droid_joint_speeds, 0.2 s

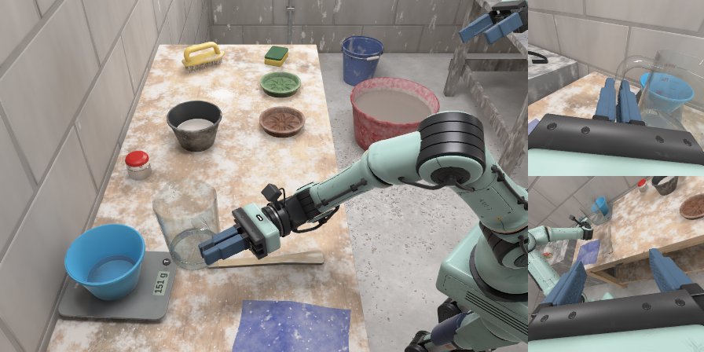R joints -1 -30 4 118 42 64 129, 252 -89 392, 38 81 -45, 72 -56 -41, 94. L joints 51 16 21 117 40 -73 139, 342 619 186, 26 96 -7, 96 -27 -9, 9. Torso joints 335. Camera -110 928 847, 53 -53 -66, -70 -71 0

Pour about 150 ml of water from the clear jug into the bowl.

[0.00, 0.00, 0.00, 0.00, 0.00, 0.00, 0.00, 0.00, -0.02, 0.06, 0.06, 0.08, -0.51, 0.14, 0.34, 1.00, 0.000]
